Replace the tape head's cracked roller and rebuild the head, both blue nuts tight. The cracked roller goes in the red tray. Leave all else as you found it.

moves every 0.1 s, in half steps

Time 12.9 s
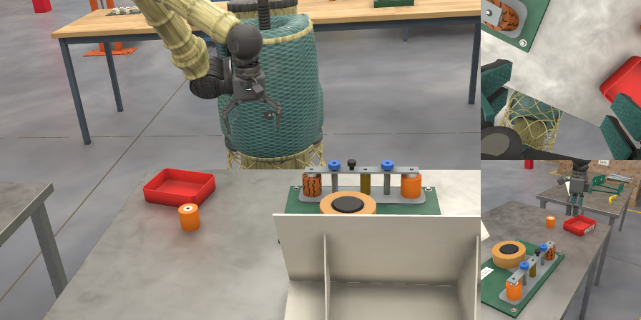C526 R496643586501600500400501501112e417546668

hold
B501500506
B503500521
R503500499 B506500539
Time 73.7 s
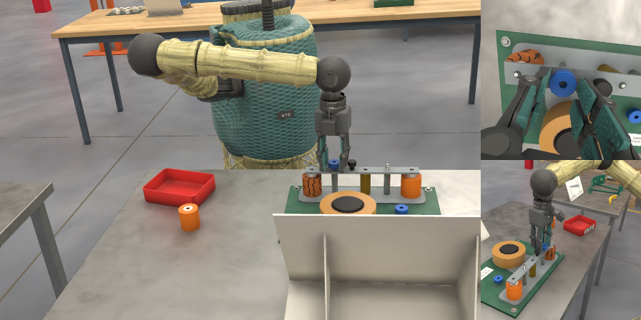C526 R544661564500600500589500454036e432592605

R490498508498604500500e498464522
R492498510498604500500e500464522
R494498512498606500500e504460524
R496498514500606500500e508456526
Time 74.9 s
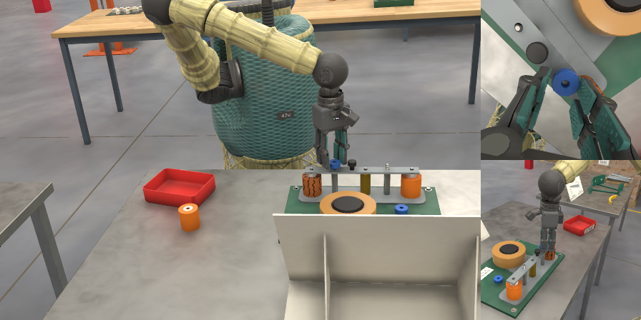C526 R545661571500600500403500475036e445562624

R514498500498612500500e558452542
R510498500500580500500
R504498500500536500487
R498500500500486500500
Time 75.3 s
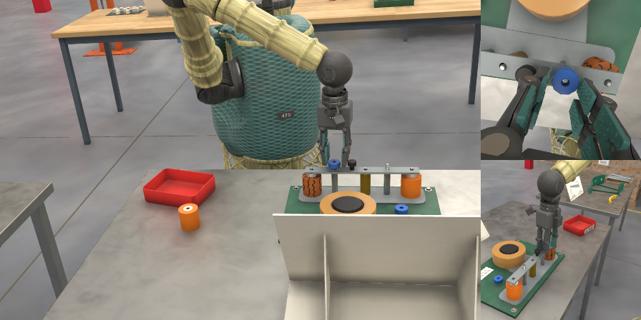C526 R547661571499600500406500533036e454555630

R494502502500446500500
R490502502502412500500e448540464
R488502500502390500500e438554453
R488502496502382500500e440558455
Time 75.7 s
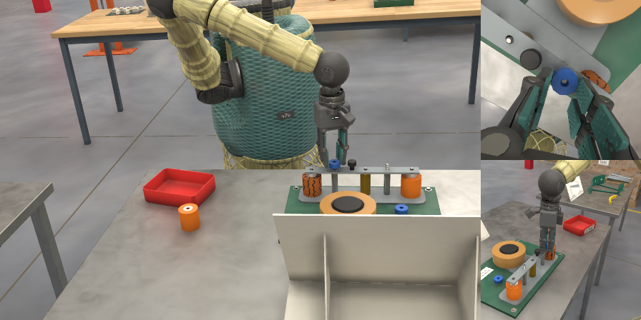C526 R544661571500600499403499476031e445562624

R488502494502382500490e450558458
R492502492502386500500e458558460
R494502490502386500500e466556462
R498502488502388500500e472556464
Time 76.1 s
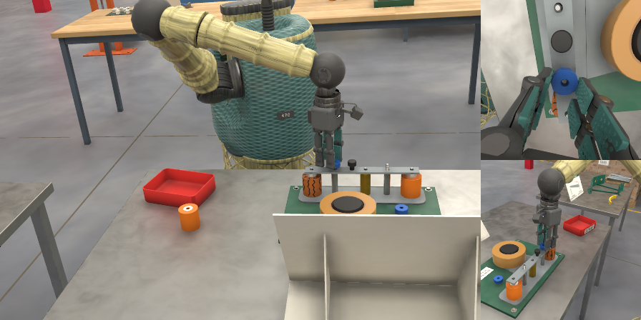C526 R542660569500600499454499411031e436573616

R500502488502390500500e478554466
R504504488502390500500e484552468
R506504488502392500500e490550470
R508504488504394500500e494548472
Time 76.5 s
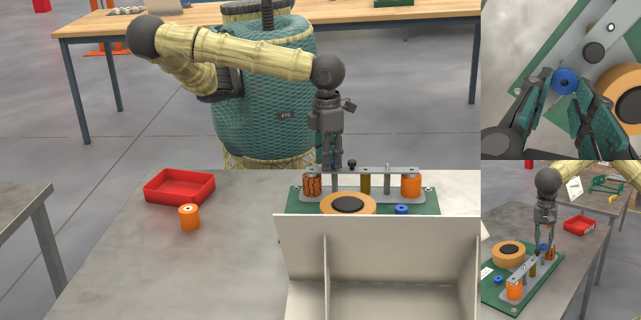C526 R542660566500600499532499405031e432584610

R510504490504394500500e498546474
R514504492502392500500e500544474
R516504494502392500500e504542476
R516504496502392500500e506540478
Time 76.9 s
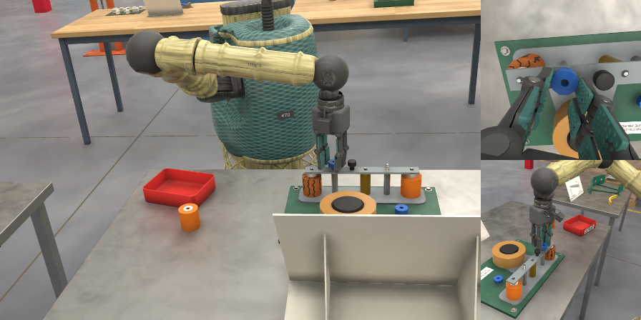C526 R543660563500600500590500456031e431592605

R514504498502416500500e506532482
R510504500500448500500e504520488
R506504502500476500500
hold
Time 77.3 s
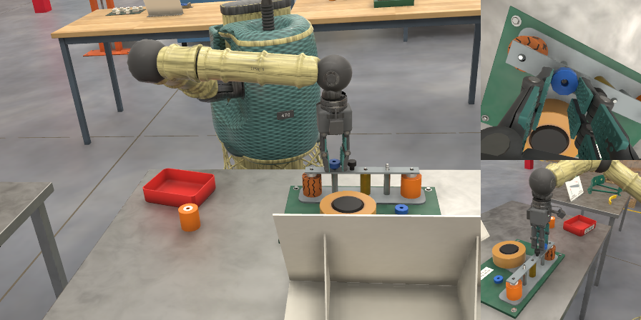C526 R545660563500600500600500497031e432597603

R504504502
hold
R504504502500500500510
R500504502500520500505
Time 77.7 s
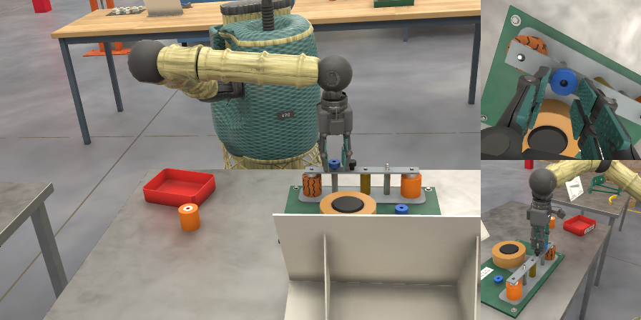C526 R545661563500600500600500496041e432597602

R496502502500550500500
R492498504498576500500e496478512
R488498506498592500500e496472516
R488498506500602500500e496466520
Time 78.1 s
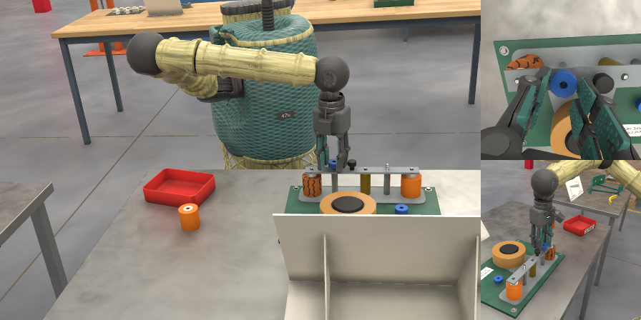C526 R543661564500600500581500441036e431592605

R490498508500604500500e500462522
R492498510498604500500e504460522
R496498514498604500500e506458524
R498498514500604500500e510456526
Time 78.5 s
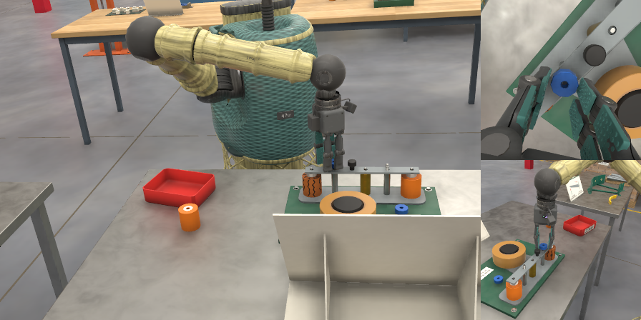C526 R542661567500600500516500401036e432583610

R500500514500606500500e516454526
R502498512500608500500e520452528
R506498512498608500500e526450530
R508498512498610500500e532450532
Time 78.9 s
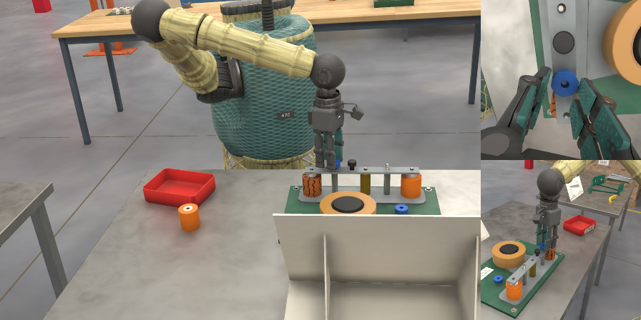C526 R543661569500600500440499420036e436573616

R510500510500610500500e536450534
R512498508500612500500e544448536
R514498506498614500500e550448540
R514498502498616500500e556448542
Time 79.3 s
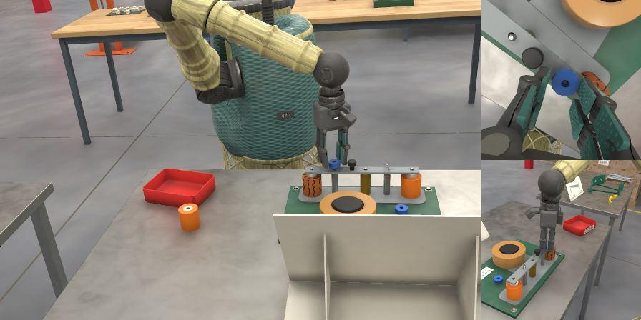C526 R545661571500600500400500492036e445562624

R512498500500604500500e554456538
R508498498500570500500e538470526
R502500500500522500487e512490508
R496500502500474500500
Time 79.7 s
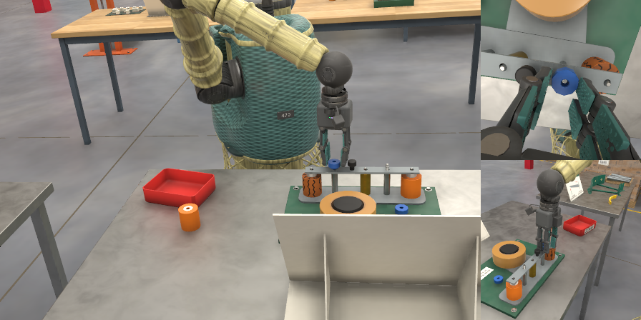C526 R546661570500600500404500530031e453556629

R492500502500436500500e462528476
R488502500500406500500e446544464
R486502498502390500500e442552458
R488502496502384500500e448556456
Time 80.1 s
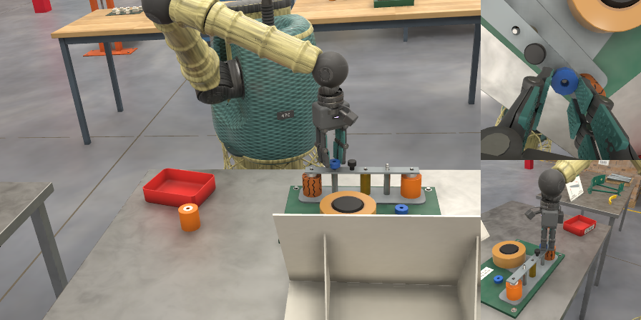C526 R544660570500600500408500461030e444563623

R490502492502384500490e452558460
R492502490502386500500e462558462
R494502488502388500500e468556464
R498502488502390500500e474552466
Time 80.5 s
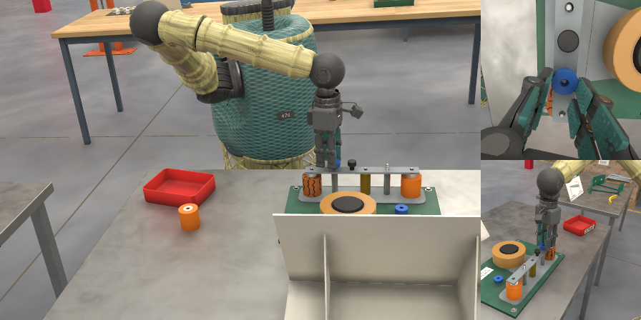C526 R542660568500600500467500406030e435575615

R500502488502390500500e480552468
R504502488502390500500e484550470
R506502488502392500500e488548472
R508502490502394500500e492546474
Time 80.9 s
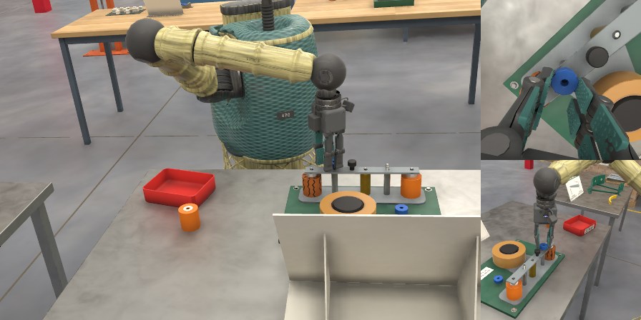C526 R542660565499600499544500410030e432585609

R510502490502394500500e496546474
R512502492502394500500e500542476
R514504494502394500500e504540478
R516504496502396500500e506536480
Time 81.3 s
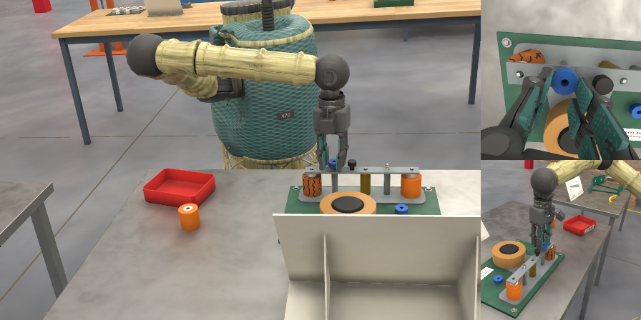C526 R544660563500600499595500468030e431593605

R514504500502422500500e506528484
R508504500502456500510
R502504502502502500506
R496502502500546500500
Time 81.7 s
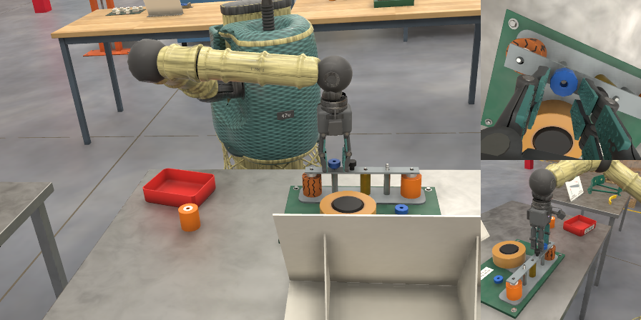C526 R545661563500600500599500486036e432596603

R492498504500578500500e496478512
R490498506500594500500e496474514
R490500506500602500500e496466520
R490498510498604500500e498462522
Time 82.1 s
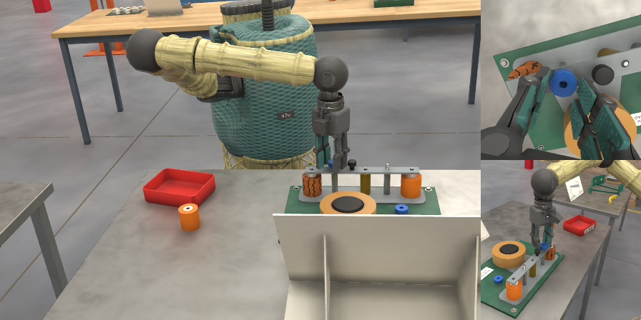C526 R543661564500600500567500425036e431590606

R492496512498606500500e502460524
R496498514498606500500e506458524
R498500514500606500500e510456524
R500498514500606500500e516454526
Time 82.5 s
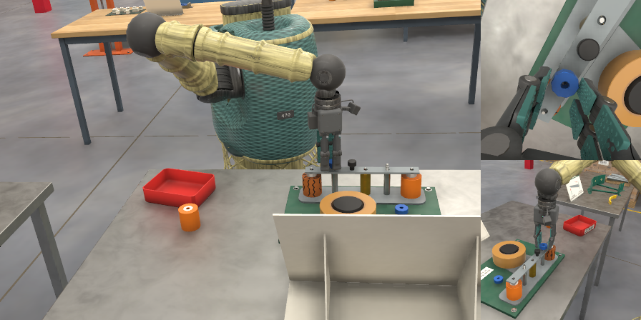C526 R542661567500600500493500400036e432581611

R502498512500608500500e520452530
R506498512498608500500e526452530
R508498512498608500500e530450532
R510498510500610500500e536448534
